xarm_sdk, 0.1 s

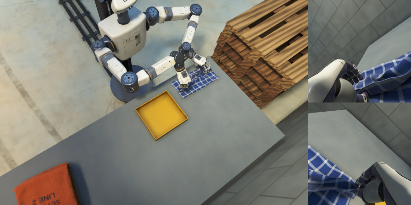R 571 64 892, -1 0 -100, 99 -14 -1, 0, tips 14 41 125, 22 53 126, 3 52 125, -12 47 122, -27 49 110. L 575 281 831, 52 11 -85, -83 -16 -53, 31, tips 15 -24 124, 21 -70 125, 4 -70 125, -12 -71 122, -27 -72 109. Base. Camera 881 -526 2006, -28 29 -91, 68 73 2
right.set_servo_cartesian([571.2, 64.3, 892.5, -179.4, 0.2, 81.7])
right.set_gripper_position(0)
right.move_thumb(13.9, 41.1, 124.6)
right.move_index(22.0, 53.1, 126.3)
right.move_middle(3.4, 51.8, 125.2)
right.move_ring(-12.2, 47.4, 121.9)
right.move_little(-27.5, 49.5, 109.6)
left.set_servo_cartesian([574.9, 280.6, 831.3, -147.9, 0.3, -78.9])
left.set_gripper_position(270)
left.move_thumb(15.1, -24.1, 124.1)
left.move_index(20.8, -69.7, 125.1)
left.move_middle(3.7, -69.6, 125.0)
left.move_ring(-12.1, -70.8, 121.8)
left.move_little(-27.0, -72.2, 109.4)
base.move(0.0, 0.0, 0.0)

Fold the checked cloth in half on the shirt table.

right.move_thumb(16.5, 60.0, 117.2)
right.move_index(20.1, 40.2, 121.1)
right.move_middle(4.1, 46.8, 122.8)
right.move_ring(-12.2, 47.6, 121.8)
right.move_little(-27.5, 49.4, 109.6)
left.set_servo_cartesian([576.2, 288.6, 831.3, -147.8, -0.2, -79.9])
left.set_gripper_position(271)
left.move_thumb(14.6, -23.3, 123.8)
left.move_index(20.8, -69.6, 125.0)
left.move_middle(3.7, -69.2, 124.5)
left.move_little(-27.1, -72.0, 109.4)
